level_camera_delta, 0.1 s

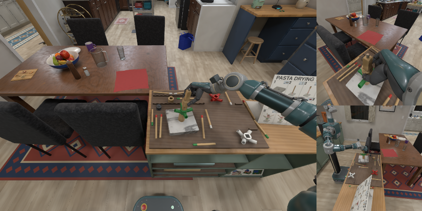R 144 454 414, -50 84 -22, -41 0 91, 20, tips 18 22 124, 14 69 125, 7 45 62, -10 43 56, -22 41 51. Base. Head 0 50. Camera 669, 0 77 64, 100 0 0

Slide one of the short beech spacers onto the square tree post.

R500537500500500500485t501539485i507463484m500500500r500500500l501499500 B500500500 E499500
